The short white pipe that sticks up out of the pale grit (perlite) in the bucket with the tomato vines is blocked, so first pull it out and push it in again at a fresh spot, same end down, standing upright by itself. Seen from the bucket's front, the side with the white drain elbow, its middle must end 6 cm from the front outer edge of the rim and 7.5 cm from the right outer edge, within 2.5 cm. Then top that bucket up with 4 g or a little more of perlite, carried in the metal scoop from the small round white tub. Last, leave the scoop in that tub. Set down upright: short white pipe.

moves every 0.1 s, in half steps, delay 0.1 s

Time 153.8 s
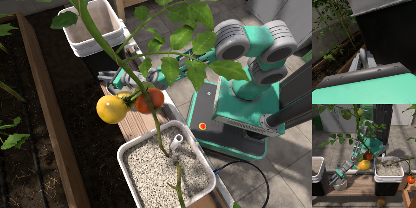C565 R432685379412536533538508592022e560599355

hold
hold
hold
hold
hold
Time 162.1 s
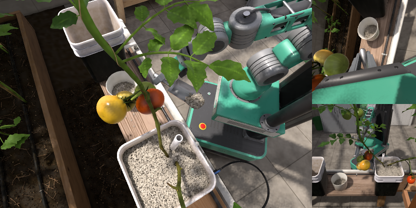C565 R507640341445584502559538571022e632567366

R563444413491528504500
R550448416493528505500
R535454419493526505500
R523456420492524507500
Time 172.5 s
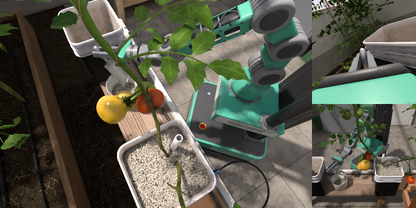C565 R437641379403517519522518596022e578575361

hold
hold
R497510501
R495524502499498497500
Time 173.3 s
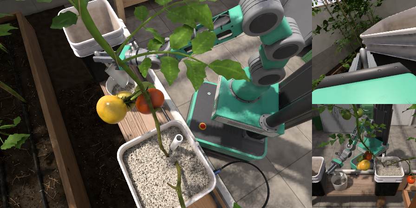C565 R434654380404521517522520596022e571580362

R486578509495500493500
R487574507494500495500
R491566504496498495500
R496556503496498495500
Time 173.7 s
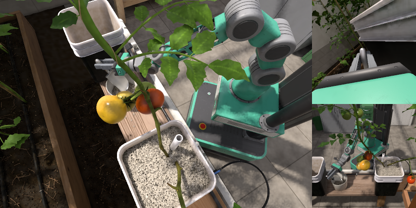C565 R432669382405526516522523595022e564587364

R500546500496498495500
R500540500
R503538499497498496500
R504536497497498496500
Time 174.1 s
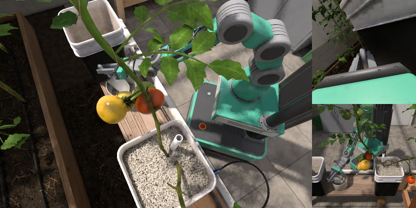C565 R432678382405528514521524595022e560591365

R505534498497498496500
R504528497496500498524
R503516499
hold
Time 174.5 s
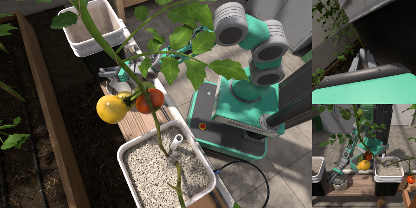C565 R432683382405530513521526594022e559594366

hold
hold
hold
hold
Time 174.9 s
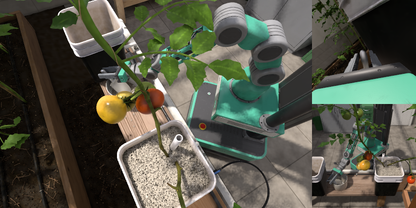C565 R432683382405530513521526594046e559594366

hold
R500498500
R500488500
R503474499
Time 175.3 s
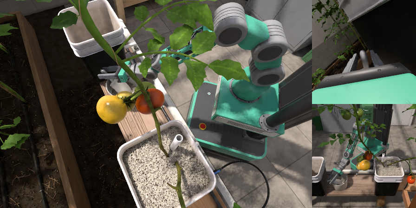C565 R432682382406530513521526594046e559593366

R503452499
R504432500
R504418500
R504412500
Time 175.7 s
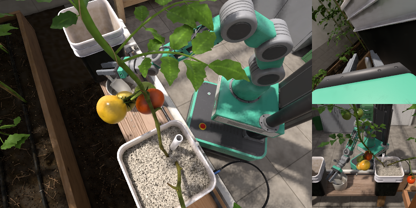C565 R433670382405530513521526594046e565586365

R503414499
R503420499
R503440499
R503460499
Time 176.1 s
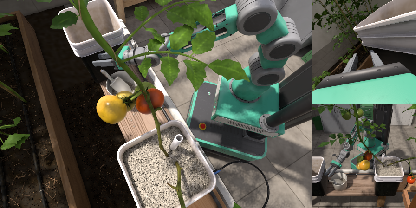C565 R434654381405530513521526594046e573579364

R503484499
R500492500
hold
hold
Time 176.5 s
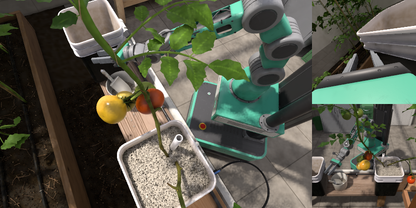C565 R434652381406530513521526594046e574578364

hold
hold
hold
hold
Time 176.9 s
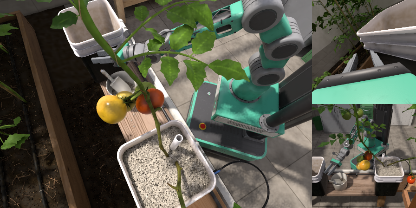C565 R434652381406530513521526594046e574578364

hold
hold
hold
hold
